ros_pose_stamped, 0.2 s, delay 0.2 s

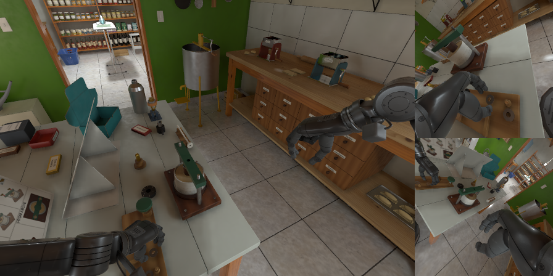R 419 -299 314, 1 0 -100, 71 70 1, 29, tips 15 25 125, 24 69 126, 6 69 125, -10 40 66, -21 39 59. L 337 132 50, 0 0 -100, -81 59 0, 36, tips 15 -22 124, 23 -72 125, 6 -72 125, -9 -40 66, -21 -39 60. Base. Camera 79 -9 665, 78 -8 -62, -10 -99 0
right_pose: {position: {x: 0.4188, y: -0.2992, z: 0.3144}, orientation: {x: 0.385, y: 0.923, z: 0.002, w: 0.003}}
right_gripper: {position: 0.0291}
right_thumb: {thumb_x: 0.0149, thumb_y: 0.0248, thumb_z: 0.1248}
right_index: {index_x: 0.0240, index_y: 0.0686, index_z: 0.1257}
right_middle: {middle_x: 0.0063, middle_y: 0.0692, middle_z: 0.1250}
right_ring: {ring_x: -0.0096, ring_y: 0.0402, ring_z: 0.0656}
right_little: {little_x: -0.0215, little_y: 0.0393, little_z: 0.0593}
left_pose: {position: {x: 0.3369, y: 0.1320, z: 0.0499}, orientation: {x: -0.453, y: 0.892, z: 0.000, w: 0.002}}
left_gripper: {position: 0.0356}
left_thumb: {thumb_x: 0.0147, thumb_y: -0.0217, thumb_z: 0.1240}
left_index: {index_x: 0.0233, index_y: -0.0723, index_z: 0.1254}
left_middle: {middle_x: 0.0063, middle_y: -0.0723, middle_z: 0.1254}
left_ring: {ring_x: -0.0095, ring_y: -0.0399, ring_z: 0.0661}
left_little: {little_x: -0.0209, little_y: -0.0394, little_z: 0.0598}
base: {forward: 0.0000, left: 0.0000, turn_left: 0.000}

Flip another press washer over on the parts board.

right_pose: {position: {x: 0.4190, y: -0.2993, z: 0.3141}, orientation: {x: 0.385, y: 0.923, z: 0.002, w: 0.003}}
right_thumb: {thumb_x: 0.0147, thumb_y: 0.0248, thumb_z: 0.1248}
right_middle: {middle_x: 0.0063, middle_y: 0.0693, middle_z: 0.1249}
right_little: {little_x: -0.0213, little_y: 0.0393, little_z: 0.0594}
left_pose: {position: {x: 0.3386, y: 0.1323, z: 0.0279}, orientation: {x: -0.453, y: 0.892, z: 0.002, w: 0.004}}
left_gripper: {position: 0.0359}
left_thumb: {thumb_x: 0.0148, thumb_y: -0.0215, thumb_z: 0.1245}
left_index: {index_x: 0.0233, index_y: -0.0724, index_z: 0.1254}
left_middle: {middle_x: 0.0062, middle_y: -0.0724, middle_z: 0.1253}
left_ring: {ring_x: -0.0095, ring_y: -0.0400, ring_z: 0.0658}
left_little: {little_x: -0.0215, little_y: -0.0394, little_z: 0.0595}
base: {forward: -0.0001, left: 0.0001, turn_left: 0.000}
